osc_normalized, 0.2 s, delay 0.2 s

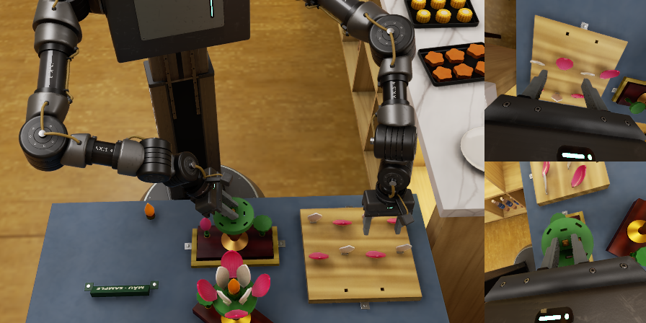R 503 27 150, 13 56 -82, 97 -23 0, 23. L 652 369 145, 12 -3 -99, -23 -97 0, 67. Base. Camera 1326 -138 1382, -61 14 -78, 25 97 -2

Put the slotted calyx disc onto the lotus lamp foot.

[-0.002, 0.001, -0.002, 0.007, -0.001, 0.000, 0.30, 0.000, 0.000, 0.000, 0.000, 0.000, 0.000, -0.21, 0.000, 0.000, 0.000]
